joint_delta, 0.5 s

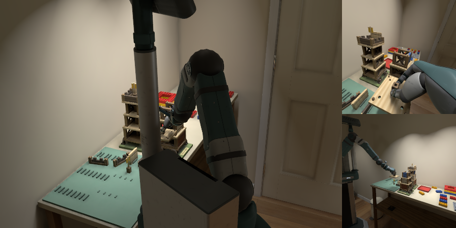R joints -65 30 111 -11 48, 296 582 201, -25 51 -82, 88 47 2, 4, tips 16 33 124, 16 59 126, 7 45 62. Torso joints 677. Base. Camera -520 -486 931, 56 70 -44, 77 -64 -3

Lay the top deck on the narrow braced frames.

R526489326690504496t501509498i501491497m500500500 B500500500
